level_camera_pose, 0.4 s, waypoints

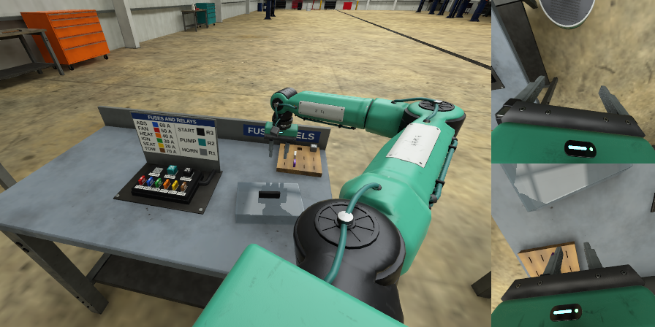R 123 471 675, -1 100 0, -98 -1 21, 43. L -440 204 11, 0 100 0, -52 0 -85, 110. Base. Head -58 37. Camera 576, 0 61 80, 100 0 0
R531618419499600500402499521043 L390551253500600500448500415110 B500500500 E500500

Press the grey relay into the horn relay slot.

R561618443499600500402499521046
